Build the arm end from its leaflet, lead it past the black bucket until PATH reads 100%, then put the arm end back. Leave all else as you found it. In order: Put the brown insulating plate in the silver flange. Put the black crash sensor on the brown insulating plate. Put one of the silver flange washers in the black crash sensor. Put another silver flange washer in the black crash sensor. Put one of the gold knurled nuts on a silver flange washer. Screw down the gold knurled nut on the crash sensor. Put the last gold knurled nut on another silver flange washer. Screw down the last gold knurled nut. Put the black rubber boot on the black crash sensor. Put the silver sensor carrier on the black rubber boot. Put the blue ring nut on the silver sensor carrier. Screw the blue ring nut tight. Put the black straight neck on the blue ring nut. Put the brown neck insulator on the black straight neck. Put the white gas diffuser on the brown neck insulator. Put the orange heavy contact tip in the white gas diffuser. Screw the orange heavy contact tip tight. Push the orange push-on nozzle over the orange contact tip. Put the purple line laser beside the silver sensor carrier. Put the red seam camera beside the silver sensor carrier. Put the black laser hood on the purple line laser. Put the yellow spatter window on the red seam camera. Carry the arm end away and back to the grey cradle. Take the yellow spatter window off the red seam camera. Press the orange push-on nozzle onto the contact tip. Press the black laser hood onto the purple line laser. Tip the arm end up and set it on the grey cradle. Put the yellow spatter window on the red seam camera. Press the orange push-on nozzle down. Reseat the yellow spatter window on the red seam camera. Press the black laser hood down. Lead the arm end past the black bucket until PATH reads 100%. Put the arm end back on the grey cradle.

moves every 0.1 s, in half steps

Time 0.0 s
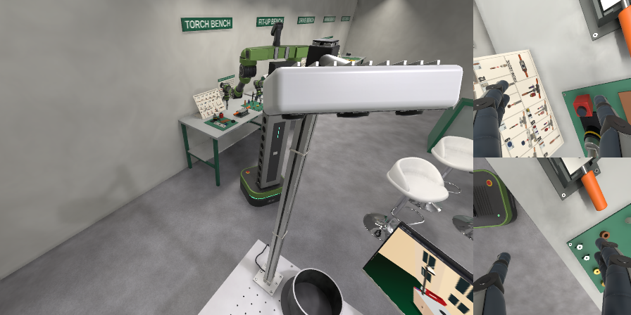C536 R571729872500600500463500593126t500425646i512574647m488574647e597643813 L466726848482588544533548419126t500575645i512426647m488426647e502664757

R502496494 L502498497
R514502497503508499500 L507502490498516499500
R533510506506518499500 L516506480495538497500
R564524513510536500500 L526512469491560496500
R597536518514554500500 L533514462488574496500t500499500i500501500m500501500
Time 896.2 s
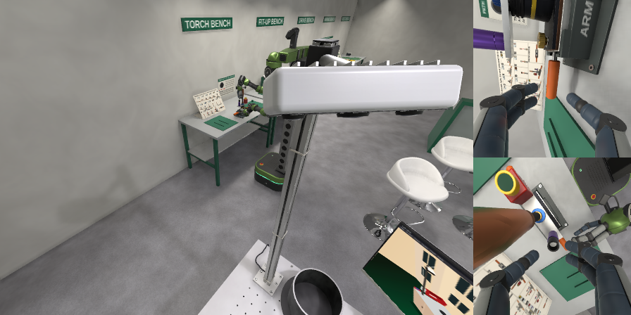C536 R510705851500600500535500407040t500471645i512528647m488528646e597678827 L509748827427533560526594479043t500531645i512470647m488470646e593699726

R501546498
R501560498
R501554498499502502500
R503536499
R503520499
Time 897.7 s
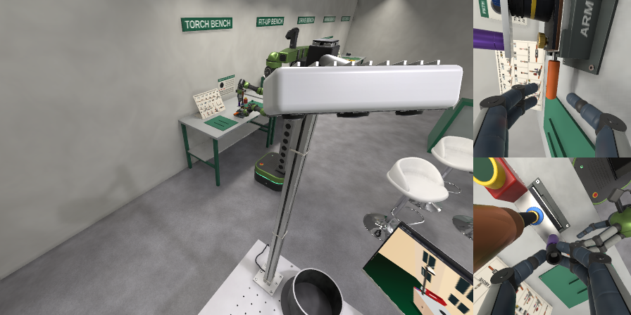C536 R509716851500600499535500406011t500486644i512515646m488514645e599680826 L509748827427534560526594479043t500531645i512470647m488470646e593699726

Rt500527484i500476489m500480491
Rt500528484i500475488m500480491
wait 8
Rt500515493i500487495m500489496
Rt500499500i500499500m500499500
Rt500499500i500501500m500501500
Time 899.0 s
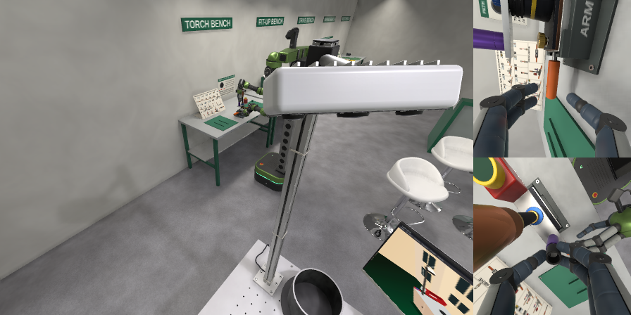C536 R509715851500600499535499406014t500484644i512516646m488514645e599680826 L509748827427533560526594479043t500531645i512470647m488470646e593699726

Rt500498500i500503500m500503500
Rt500498500i500504500m500504500
Rt500493500i500509500m500509500
Rt500490500i500509500m500511501
Rt500491501m500508501
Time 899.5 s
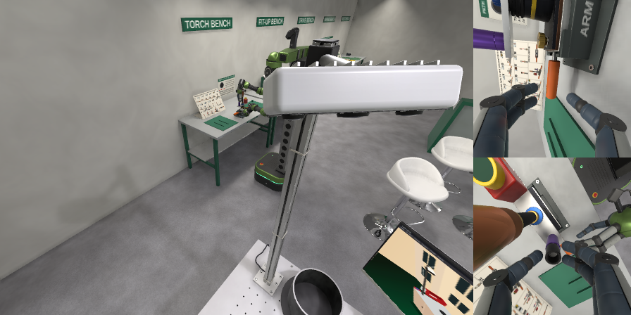C536 R509715851500600499535500406032t500475644i512524646m488524646e599680826 L510748827427533560526594479043t500531645i512470647m488470646e593699726

Rt500495501
hold
hold
Rm500501500
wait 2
R504492501
R506480499
R507464497
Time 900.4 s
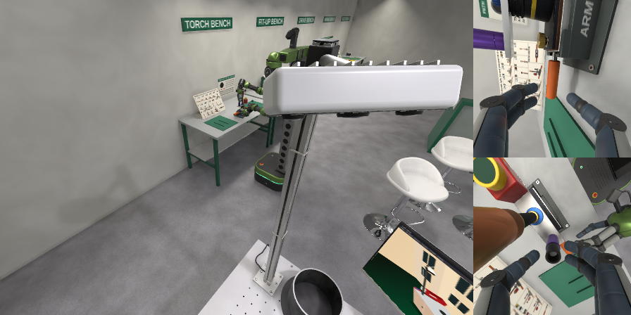C536 R510714851500600500535500406037t500472645i512527646m488527646e599680826 L509748827427533560526594479043t500531645i512470647m488470646e593699726

R508448496
R524444480500498514500t500497500i500503500m500503500
R550454452495496538500
R581468425492496558500
R603476408486494566500 L503498499
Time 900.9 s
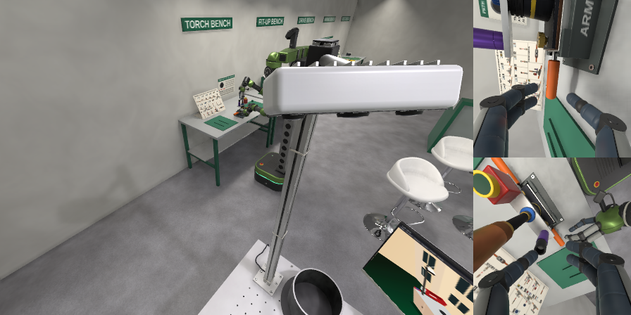C536 R516706844481598498536504407043t500469645i512529646m488529646e608686824 L509749827427534560526594479043t500531645i512470647m488470646e593699726

R615482412479500566500
R616492432466516564500
R609504459448538564500
R597514490429562563500
R582520511416576561500
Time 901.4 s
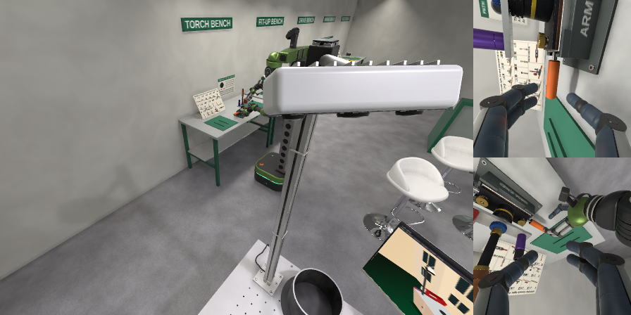C536 R535706833440578482517490402043t500469645i512530646m488530646e644699822 L509748827427533560526594479043t500531645i512470647m488470646e593699726

R568522525414580554500
R556524532413584549500
R551526538409588547500
R548530540406592544500
R546528539410588542500
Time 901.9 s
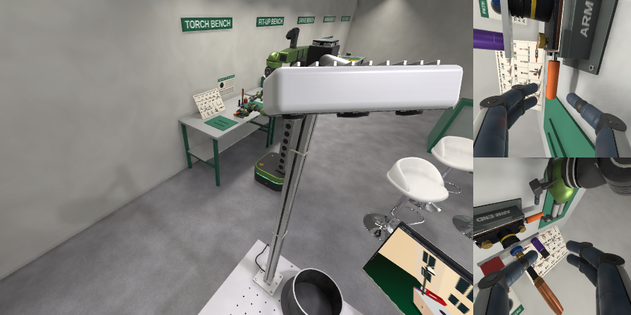C536 R544710840410543489478436427043t500469645i512530646m488530646e670699819 L509748827427533560526594479043t500531645i512470647m488470646e592699726

R546528539411588541500
R546528539408590541500
R545528541405592542500
R541526538408588538500
R540526537408588538500
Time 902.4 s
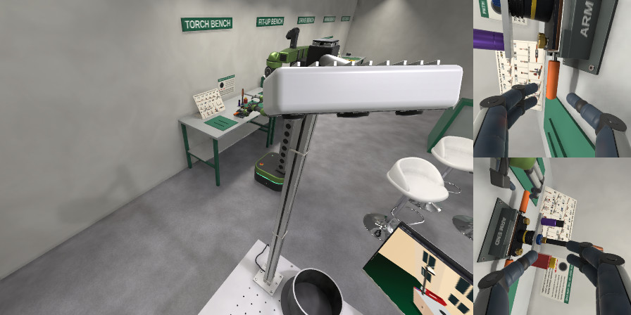C536 R552714848406521526476403493043t500469645i512530646m488530646e684696816 L510748827427533560526594479043t500531645i512470647m488470646e592699726

R540524540403590538500
R540526540401592541500
R539524539405586546500
R537526538407580553500
R538528541408580563500
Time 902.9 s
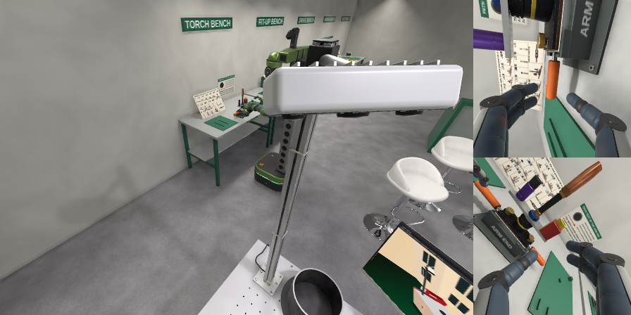C536 R559719856425524562518418554043t500469645i512530646m488530646e688694815 L509748827427533560526594479043t500531645i512470647m488470646e592699726

R536530542406580569500
R530530541408576573500
R523534540407570574500
R514538544403570581500
R505542545399568583500
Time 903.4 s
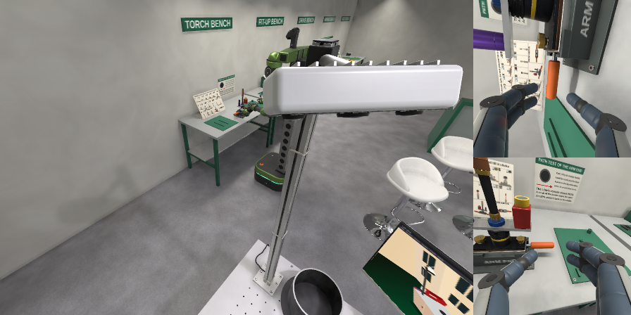C536 R565726865446537575575482563043t500469645i512530646m488530646e691693812 L510748827427533560526594479043t500531645i512470647m488470646e592699726

R498544542401562583500
R489542536407554581500
R484540533413548580500
R480542532414544582500
R472548534414542589500
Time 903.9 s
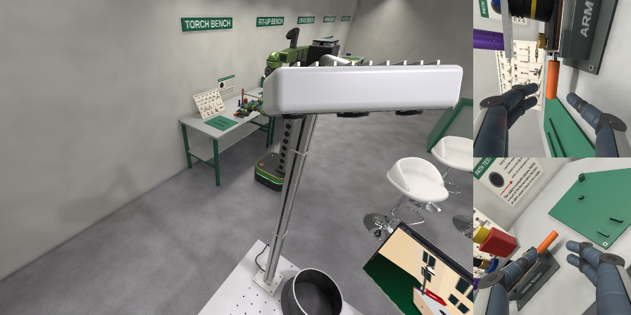C536 R562734872446553566581555522043t500469645i512530646m488530646e686694811 L510748827427533560526594479043t500531645i512470647m488470646e592699726

R464558538419538592500
R455566540432534591500
R454566539447528583500
R461554531463522564500
R472538522476516545500
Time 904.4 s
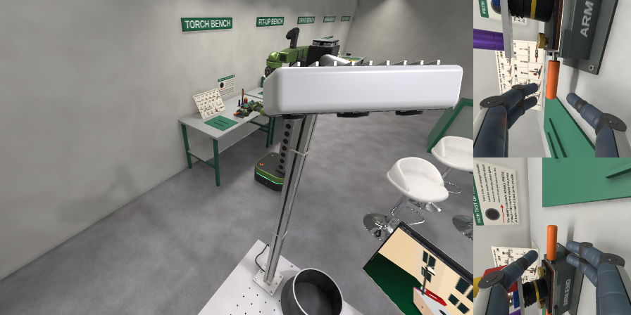C536 R554746879431544558540589480043t500469645i512530646m488530646e673698815 L509749827427534560526594478043t500531645i512470647m488470646e592699726

R484522513486510527500
R493512507493506514500
hold
R500502500498502503500
hold
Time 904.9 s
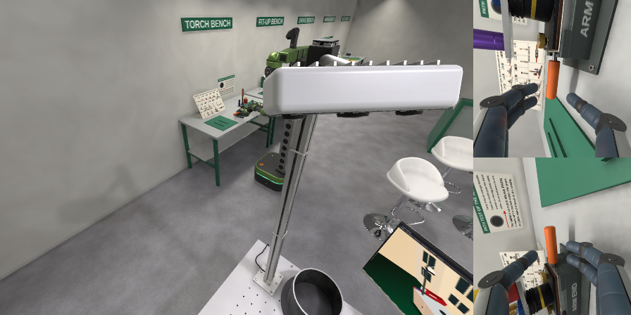C536 R552748880429541558531591474043t500469645i512530646m488530646e667699817 L510748827427533560526594479043t500531645i512470647m488470646e592699726

hold
R501498498
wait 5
R499498497
hold
hold
hold
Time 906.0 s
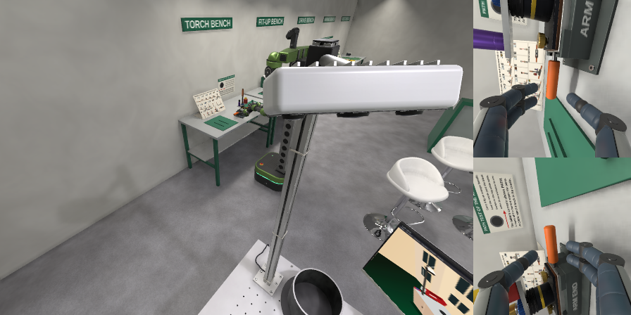C536 R552748880429541558531591474043t500469645i512530646m488530646e667699817 L509748827427533560526594479043t500531645i512470647m488470646e592699726

hold
R484506506 L485504511
R466512510 L470512523499500497500
R449520521 L455518537
R443522526501498498500 L450524541
R448522530 L453522540
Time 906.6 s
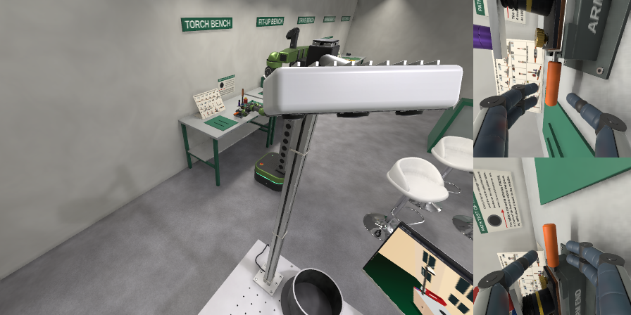C536 R546751882429540558531591474043t500469645i512530646m488530646e660700820 L504751831427534560527594478043t500531645i512470647m488470646e589700732

R460518526 L461518531
R476512517 L475510519
R489506509500500500500
hold
Rt500504500i500496500m500496500 Lt500496500i500504500m500504500
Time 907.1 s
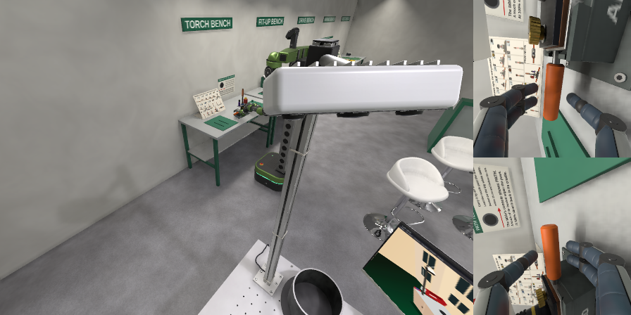C536 R540753886429541558532591475043t500469645i512530646m488530646e653700823 L499753835428535560527594478043t500531645i512470647m488470646e585700738

Rt500505500 Lt500495500i500505500m500505500
Rt500505500i500496500m500496500
Rt500505500i500496500m500496500 Lt500496500i500505500m500505500
Rt500505500i500496500m500496500 Lt500496500i500505500m500505500
Rt500505500i500496500m500496500 Lt500496500i500505500m500505500
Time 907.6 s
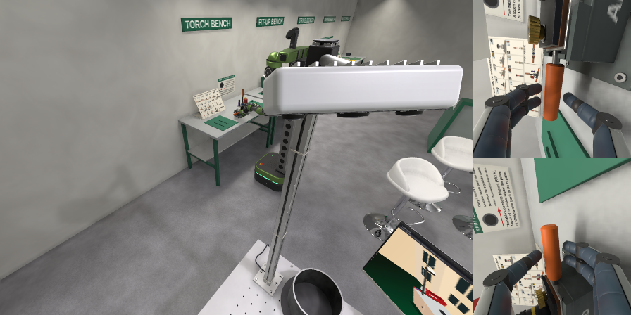C536 R540753886429541558532591474031t500476645i512524646m488524646e653700823 L499753835428535560527594478031t500525645i512477647m488477646e585700738

Rt500505500i500496500m500496500 Lt500496500i500505500m500505500
Rt500505500i500496500m500496500 Lt500496500i500505500m500505500
Rt500505500i500496500m500496500 Lt500496500i500505500m500505500
Rt500499500i500496500m500496500 Lt500496500i500505500m500505500
Rt500499500i500496501m500496501 Lt500498500i500501500m500502500
Rt500507498i500496499m500496499 Lt500489496i500509497m500509497
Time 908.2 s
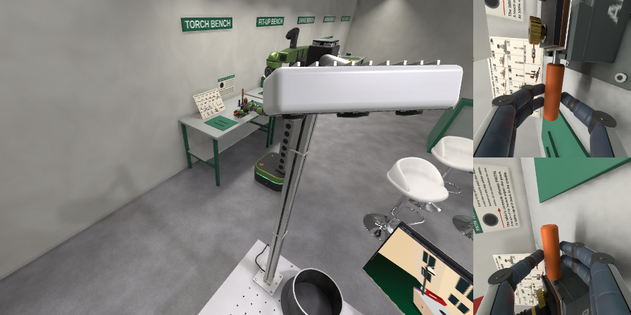C536 R540753886429541558532591474021t500480646i512518647m488518647e653700823 L499753835428535560527594478020t500520646i512483647m488483647e585700738

Rt500521491i500488495m500488495 Lt500477489i500518492m500518492
Rt500531483i500479490m500479490 Lt500469482i500526487m500525487
Rt500532482i500476489m500477489 Li500525488m500524488
Rm500476489 Lt500471484m500525489
hold
Li500525488
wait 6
Rt500516493i500487495m500487495 Lt500485494i500513495m500513495
Rt500501500i500499500m500499500 Lt500501500i500501500m500501500
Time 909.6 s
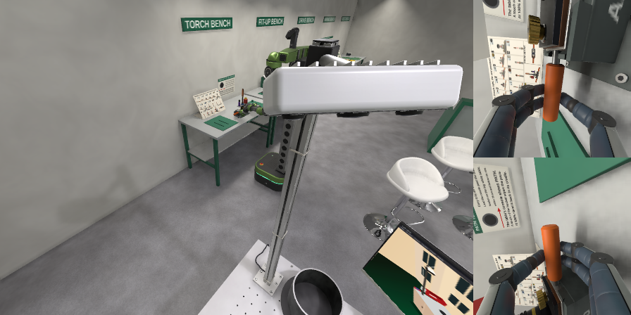C536 R540753886429541558532591474017t500483644i512518646m488518646e652700823 L498754836428534560527594478016t500517644i512484646m488484646e585700738

Rt500499500i500501500m500501500 Lt500501500i500499500m500499500
Rt500498500i500503500m500503500 Lt500502500i500497500m500497500
hold
hold
Rt500500499 Li500499500m500499500
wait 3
R504498498 L503498499
R505498496 L505496496
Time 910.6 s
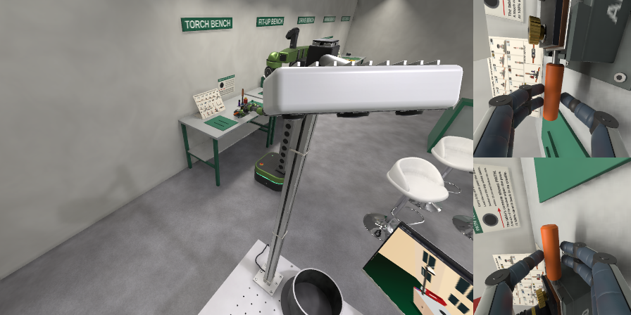C536 R540753886429541558532591474024t500480644i512521646m488521646e653700823 L499753835428535560527594478022t500520644i512480646m488481646e585700738

Rt500497501i500496500m500496500 Lt500498501i500504500m500504500
R505498496 L505496496
Lt500502501i500504500m500504500
Ri500496501m500496501 Lt500495498i500504499m500504499
Ri500500501m500501500 Lt500482492i500513495m500513495
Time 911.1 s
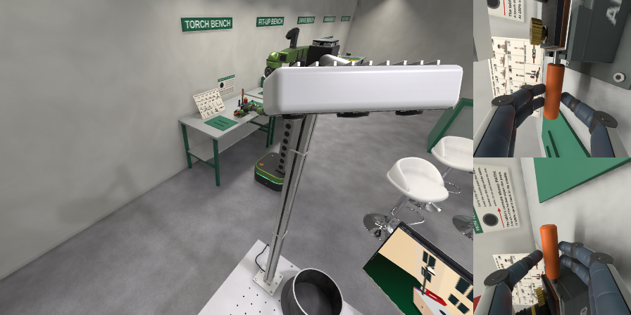C536 R541753886429541558532591474023t500477645i512518647m488518647e653700822 L499753835428535560527594478020t500520645i512483647m488483647e585700737

Rt500508498i500494498m500494498 Lt500471485i500521490m500521490
Rt500519493i500486494m500486494 Lt500469483i500524488m500524488
Rt500529486i500477489m500477490 Li500524489m500524489
Rt500529485i500476488m500476489
Ri500475488m500475489
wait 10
R504496498
hold
hold
hold
R502484497 L505484496
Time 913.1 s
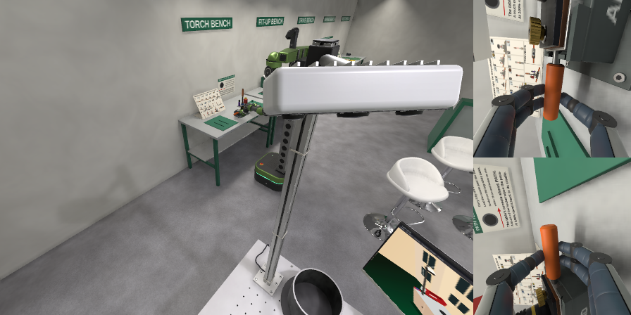C536 R541753886429541558532591474017t500482644i512516646m488516646e653700822 L499753835428535560527594478016t500518644i512484646m488484646e585700737

R502470497 L505472496
R502456497 L505456496
R504440498i500474488m500474488 L505444496
R505436496 L505438496
R505434496 L503438499
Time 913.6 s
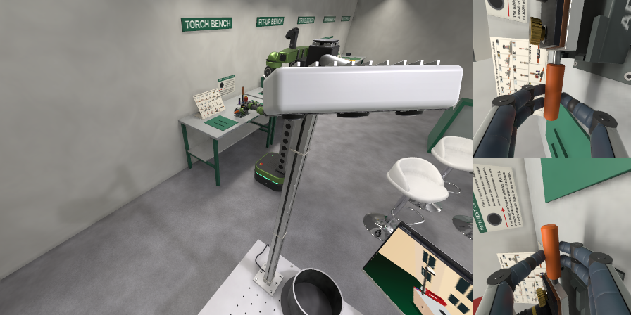C536 R541746886429541558532591474017t500483643i512517646m488517646e657700821 L500746835428535560527594478016t500518644i512484646m488485646e586700736

R501438498 L500438500
R501444498 L500444500
R501458498 L501458498
hold
hold
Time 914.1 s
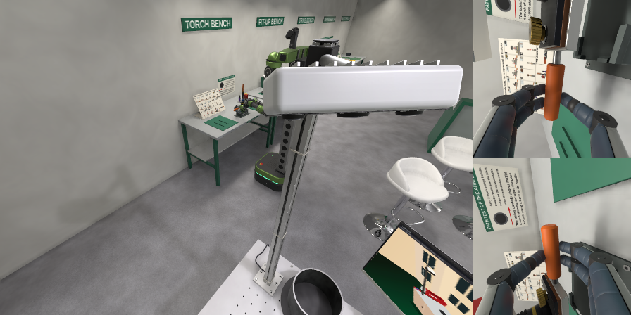C536 R541738886429541558532591474017t500483643i512517646m488517646e661700819 L499739835428535560527594478016t500518644i512484646m488485646e586700736

Rt500526487m500473487
hold
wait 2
R503484495507500497500 L503500499505500496500
R503474495512502494500 L504504498510500492500
R506462492514502490500 L504506498514502487500
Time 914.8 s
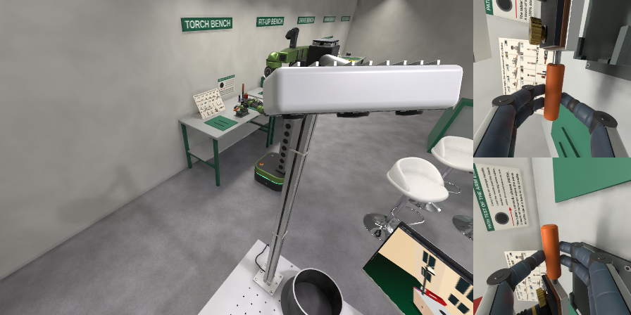C536 R541737886430541559533591476017t500483643i512517646m488517646e661700819 L499739835428535560528594480016t500518644i512484646m488485646e586700736

R505454489518502488500 L505504496517502485500
R506446487519502486500 L506500495519502484500
R506440485520502485500 L507496493519502484500
R505432482520502485500 L509492494520502485500
R506426480521502483500 L511488495521502483500
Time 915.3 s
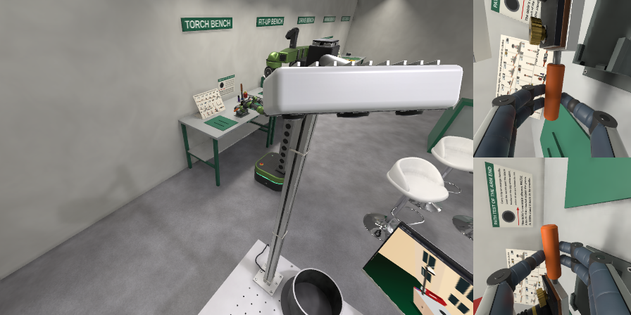C536 R541728884435540564542590486017t500483643i512517646m488517646e665699818 L500740835432534565537592490016t500518644i512484646m488485646e588700734

R506422480524502483500 L512484494523502482500
R506418477524502483500 L513480495523502482500
R504414476524502483500 L515476496524502480500
R505410472523502482500 L516476494524502480500
R503408471524502480500 L518474495524502480500
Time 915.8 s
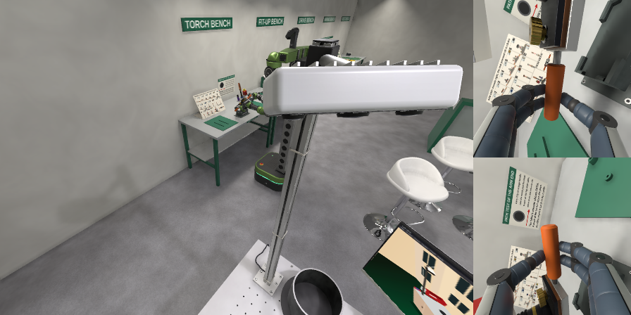C536 R542714880441538571552585498017t500483643i512517646m488517646e668699818 L502737834437532571549587503016t500518644i512485646m488485646e590700733

R504406469526502479500 L519474496525502478500
R503406468526502479500 L520472499525504478500
R501406467528502478500t500525488m500472486 L522472500525504478500
R500406466528502478500 L523470502525504478500
R500406466528502478500 L525470503526502477500
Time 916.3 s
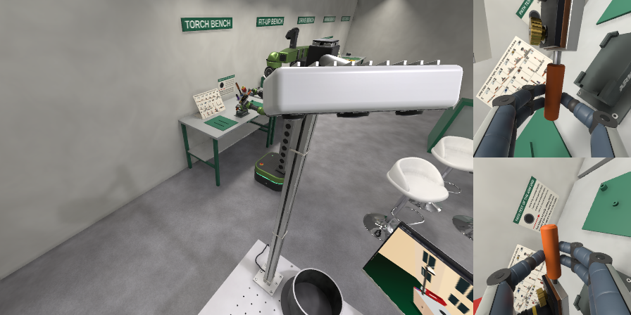C536 R542697875447534578564576510017t500483643i512517646m488517646e668699819 L506733835443529577561578516016t500518644i512485646m488485646e591700731

R498408464528502478500 L527470504526502477500
R496412463529502476500 L527472507528502478500
R493416464529502476500 L529474508529502476500
R492420463529502476500 L528476509529502476500
R491426464529502476500 L529478511527504475500
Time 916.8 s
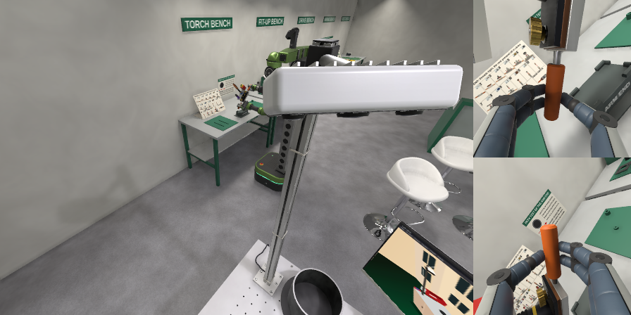C536 R541681868453528584575562521017t500482644i512516646m488517646e663700821 L511729836448524582572563528016t500518644i512485646m488485646e593699730

R491432467526502477500 L528480512526504477500
R494450474520502482500
L514488505511502491500
Lt500471485m500523489
hold
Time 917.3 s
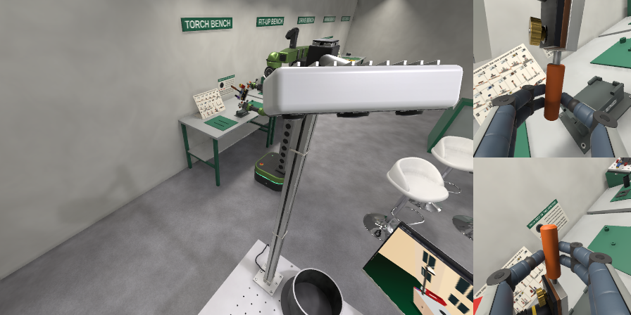C536 R539673864457523588582550527017t500482644i512516646m488516646e658700821 L514727838452519585579552533016t500518644i512485646m488485646e594699730

hold
L504496498500500500500
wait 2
R500482490509500494500 L510494502507502493500
R494468481516502487500 L519492511515502486500
R489460473524502480500 L526494515522502479500
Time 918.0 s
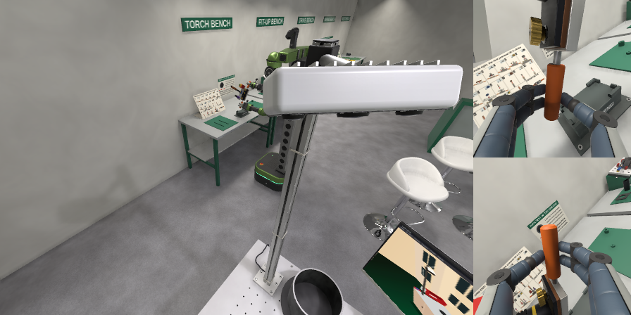C536 R538671863458521588583547529017t500482644i512516646m488516646e657700821 L515727839452518586581548534016t500518644i512485646m488485646e594699730

R484462470526504477500 L530496521526502477500
R482468470526502477500 L528502522526502477500
R481474472526502477500 L529504525526502477500
R479480474526502477500 L531506526524504475500
R479484474527504475500 L531506526525504474500
